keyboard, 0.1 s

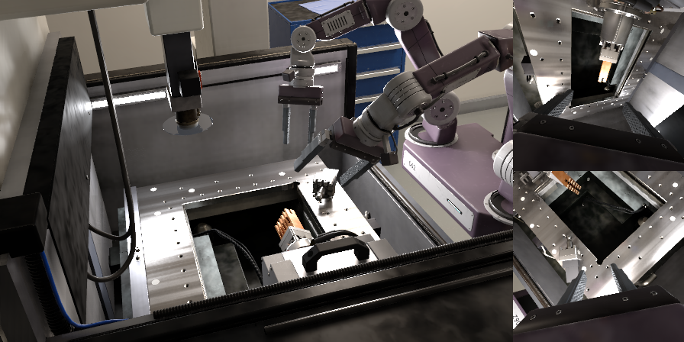R 73 662 1233, -9 94 -33, -96 0 27, 54. L 107 591 952, -54 78 31, -84 -50 -22, 110. Camera 1728, -3 52 85, 100 6 0

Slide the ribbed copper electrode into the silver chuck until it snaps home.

esc
